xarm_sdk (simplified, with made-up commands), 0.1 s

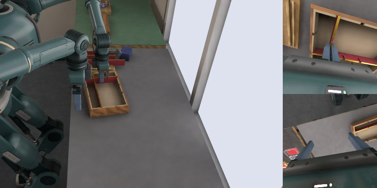R 312 -275 249, 0 0 -100, 0 100 0, 110. L 406 91 44, -1 0 -100, 14 -99 0, 4. Base. Camera 351 -1081 918, 17 76 -63, 99 -14 10
right.set_servo_cartesian([312.1, -275.4, 249.2, 179.9, 0.0, 180.0])
right.set_gripper_position(850)
left.set_servo_cartesian([406.0, 91.5, 44.3, -179.8, 0.6, 8.3])
left.set_gripper_position(29)
base.move(0.0, 0.0, 0.0)

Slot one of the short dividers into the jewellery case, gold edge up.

right.set_servo_cartesian([312.1, -275.4, 249.3, 179.9, 0.0, 180.0])
left.set_servo_cartesian([405.3, 91.7, 35.8, -180.0, 0.2, 8.2])
left.set_gripper_position(0)
base.move(-0.1, 0.1, 0.0)
